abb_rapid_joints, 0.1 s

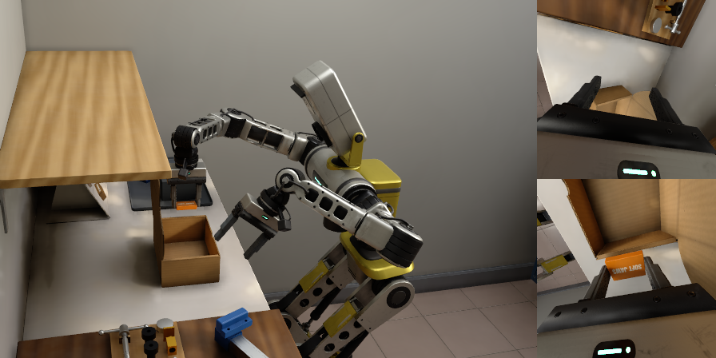R joints 109 16 -93 70 106 -98 147, 505 -61 925, 0 0 -100, 100 -4 0, 59. L joints 145 72 -116 118 91 -78 -47, 453 310 999, 62 -2 -79, 79 -2 62, 85. Torso joints 239. Base. Camera 784 1537 1779, -28 -86 -43, -96 28 7
T_ROB_R: MoveAbsJ [108.9,15.6,-92.9,69.8,106.5,-98.3,147.1], vmax, fine, tool0;
T_ROB_R: g_MoveTo 59.0;
T_ROB_L: MoveAbsJ [144.7,72.1,-116.1,118.0,90.6,-77.5,-46.8], vmax, fine, tool0;
T_ROB_L: g_MoveTo 84.8;
Set_torso [238.7];
Set_base [0.0,0.0,0.0];

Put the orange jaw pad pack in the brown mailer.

T_ROB_R: MoveAbsJ [107.2,8.3,-93.2,64.5,105.8,-96.6,148.9], vmax, fine, tool0;
T_ROB_R: g_MoveTo 56.7;
T_ROB_L: MoveAbsJ [144.7,72.0,-116.1,118.0,90.7,-77.5,-46.8], vmax, fine, tool0;
Set_base [-0.1,0.0,0.0];
